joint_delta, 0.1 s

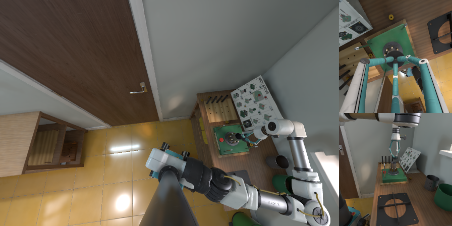R joints 51 86 -47 107 -92 94 44, 398 -434 240, 0 1 -100, -92 40 0, 11, tips 0 -12 198, 10 6 199, -10 6 199. Torso joints 437. Base. Camera 32 10 1136, 34 15 -93, 39 -92 -1

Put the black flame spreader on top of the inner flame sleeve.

R495457495497471500525489t500509497i488493495m512494496 B500500500
